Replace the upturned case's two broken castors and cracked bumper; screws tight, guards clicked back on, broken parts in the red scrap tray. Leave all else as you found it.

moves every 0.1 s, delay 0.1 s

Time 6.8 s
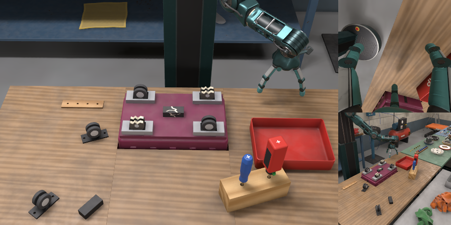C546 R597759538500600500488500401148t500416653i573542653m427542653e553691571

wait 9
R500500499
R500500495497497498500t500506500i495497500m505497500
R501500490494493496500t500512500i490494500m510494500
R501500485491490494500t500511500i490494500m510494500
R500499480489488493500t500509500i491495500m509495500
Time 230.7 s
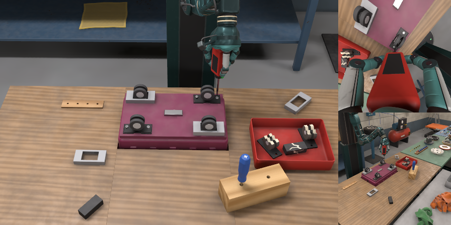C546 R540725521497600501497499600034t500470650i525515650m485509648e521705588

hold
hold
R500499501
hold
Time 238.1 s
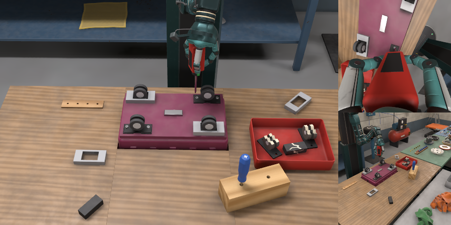C546 R521722521495600498526503596033t500470651i525515650m487508648e517706589

R448493490499518500500
R447494489499519501500
R449495487500519502500
R451495484500519502500
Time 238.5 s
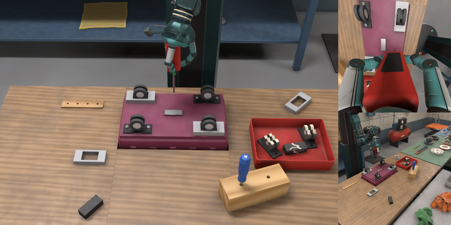C546 R501719517495600499549504587033t500470651i525515650m487508648e513704583

R452496479500518501500
R452497475499518501500
R456498473499518501500
R461499470499518502500
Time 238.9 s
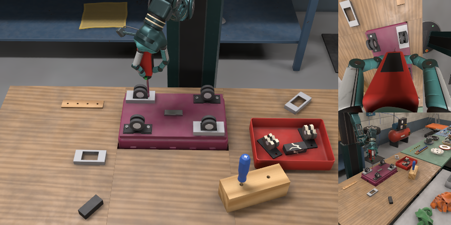C546 R480717508494600501570504571033t500470651i525515650m487508648e507700572

R470500463500518502500
R479501456500518501500
R489504459499515501500
R496508467499511502500
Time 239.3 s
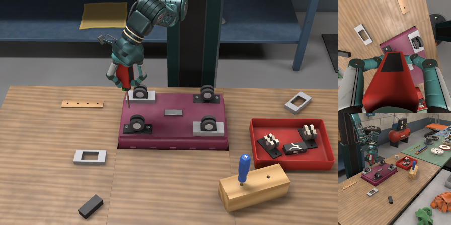C546 R466718493494600503586504550033t500470651i525515650m487508648e501691557

R501513481499506501500
R503513493
R503508500
R502502501
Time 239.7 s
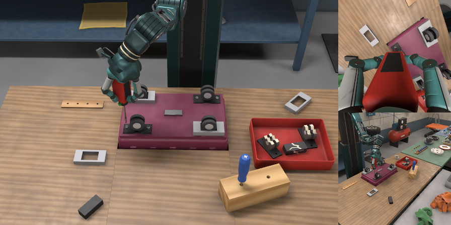C546 R465723484493600503591505540033t500470651i525515650m487508648e500686551

hold
hold
hold
hold
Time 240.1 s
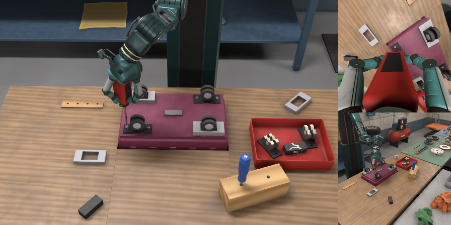C546 R465724484493600502591505541033t500470651i525515650m487508648e500687551

hold
hold
hold
hold
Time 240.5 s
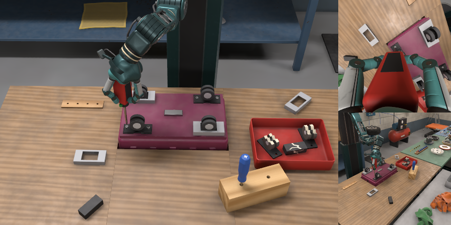C546 R466724484493600502591505541033t500470651i525515650m487508648e501687551

R500502500m540477458
R500504500
R500504501
R500503501
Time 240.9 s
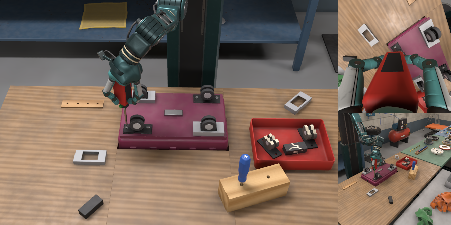C546 R466725484493600502591505541033t500470651i525515650m487508648e501687551

R500505501
R500506500
R500507500
R500510501
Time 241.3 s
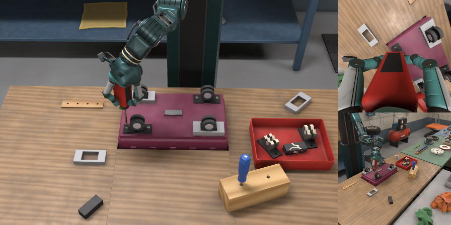C546 R465727484493600502591506541033t500470650i525515650m487508647e501687552

R500511501
R500512500
R500512500
hold
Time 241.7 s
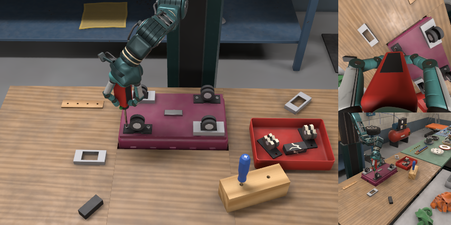C546 R465727484492600502591506541033t500470650i525515650m487507647e501687552

R500513501
hold
R500513501
R500514501
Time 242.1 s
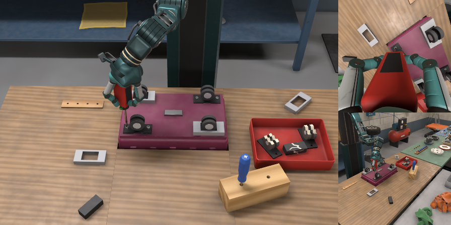C546 R466727484492600502591506541033t500470650i525515650m487507647e501687552

hold
hold
hold
hold
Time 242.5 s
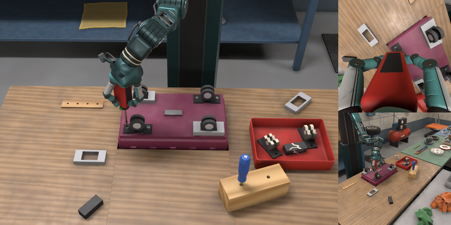C546 R466727484492600502591506541033t500470650i525515650m487507647e501687552

R500513501
R500513501
hold
hold
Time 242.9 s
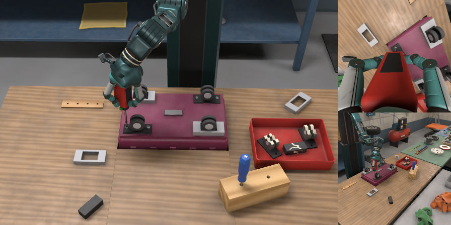C546 R466728484492600502591506541033t500470650i525515650m487507647e501687552

hold
hold
hold
hold
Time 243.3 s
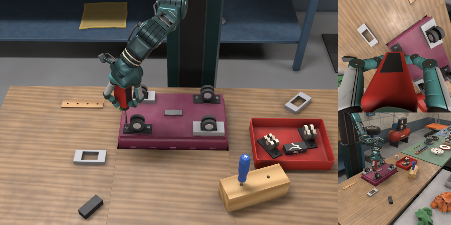C546 R466728484492600502591506541033t500470650i525515650m487507647e501687552

hold
hold
hold
hold
R499508502501495500500
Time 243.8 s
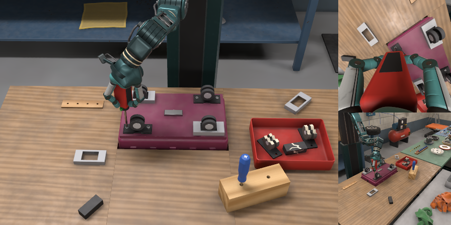C546 R466728484492600502590507543032t500470650i525515650m488507647e501688552

R500505502501488500500
R500501502501491499500
R499498502
R499495501
